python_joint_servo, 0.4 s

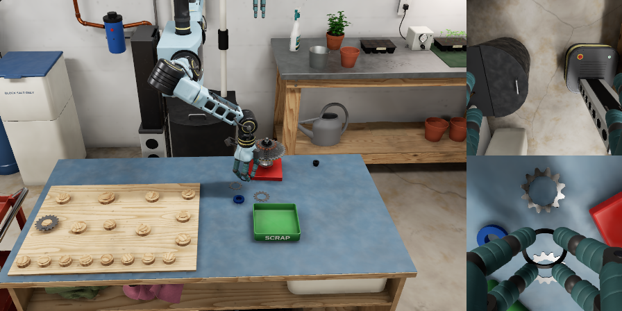R joints 23 116 -52 119 100 -55 -46, 306 -483 74, 1 -1 -100, 57 82 0, 13, tips 19 -14 131, 19 15 132, -19 15 131, -19 -14 132. L joints 5 134 7 92 134 -98 96, 382 422 398, 0 0 -100, 0 -100 0, 112, tips 19 66 131, 19 -66 131, -19 -66 131, -19 66 131. Torso joints 754. Base. Camera 262 -1739 1031, 0 82 -57, 100 0 0
right.servo_j([0.393, 2.026, -0.913, 2.072, 1.744, -0.962, -0.805])
right.gripper.move(0.013)
right.move_thumb(0.019, -0.014, 0.131)
right.move_index(0.019, 0.015, 0.132)
right.move_middle(-0.019, 0.015, 0.131)
right.move_ring(-0.019, -0.014, 0.132)
left.servo_j([0.082, 2.332, 0.115, 1.601, 2.346, -1.716, 1.675])
left.gripper.move(0.112)
left.move_thumb(0.019, 0.066, 0.131)
left.move_index(0.019, -0.066, 0.131)
left.move_middle(-0.019, -0.066, 0.131)
left.move_ring(-0.019, 0.066, 0.131)
torso.move(0.754)
base.move(0.000, 0.000, 0.000)

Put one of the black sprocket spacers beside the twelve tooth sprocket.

right.servo_j([0.321, 2.006, -1.042, 2.169, 1.571, -0.785, -0.636])
right.gripper.move(0.000)
right.move_thumb(0.019, -0.006, 0.127)
right.move_index(0.019, -0.001, 0.126)
right.move_middle(-0.019, 0.000, 0.126)
right.move_ring(-0.019, 0.002, 0.125)
left.servo_j([0.080, 2.332, 0.115, 1.600, 2.346, -1.715, 1.674])
